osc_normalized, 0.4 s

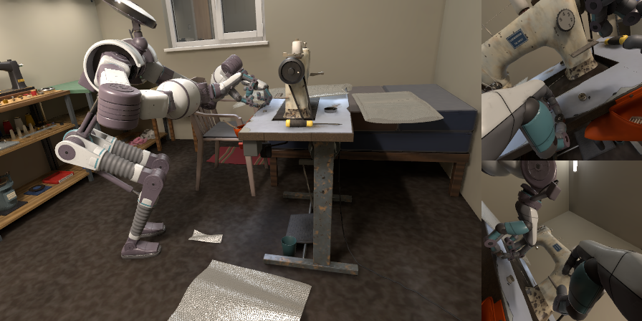R 700 -233 867, 86 -7 -51, 48 43 76, 13, tips 24 35 134, 26 82 135, 9 55 93. L 742 -64 764, 9 -9 -99, -94 32 -11, 7, tips 24 -39 133, 26 -77 135, 9 -55 79. Base. Camera 522 -1602 1132, 6 92 -39, 99 -10 -8

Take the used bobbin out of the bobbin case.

[0.000, 0.000, 0.000, 0.000, 0.000, 0.000, 0.79, 0.000, 0.000, 0.000, 0.000, 0.000, 0.000, 0.000, 0.000, 0.000, -0.022, 0.012, 0.013, 0.070, 0.078, 0.000, 1.00, 0.000, 0.000, 0.000, 0.000, 0.000, 0.000, 0.000, 0.000, 0.000, 0.000, 0.000, 0.000]
